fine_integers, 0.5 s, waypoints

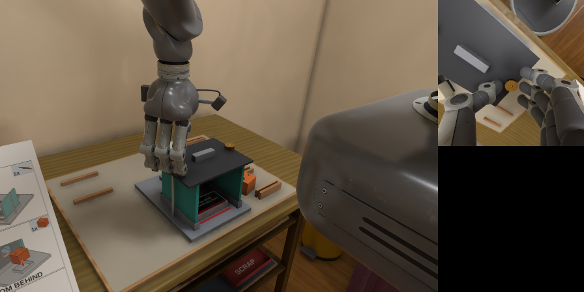R 515 77 178, 0 0 -100, -63 77 0, 30, tips 0 -28 176, 30 24 178, 0 26 178, -30 25 178. Base. Camera 19 363 504, 69 -57 -45, -61 -79 7
51530,7740,17831,10578,-29575,-21,3048,0,-2792,17579,3034,2448,17785,0,2586,17820,-3034,2467,17820,0,0,0

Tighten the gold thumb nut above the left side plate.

51543,7820,18149,21592,-22611,-166,2952,0,-2788,17564,3034,2449,17777,0,2577,17807,-3034,2484,17815,-18,0,-2
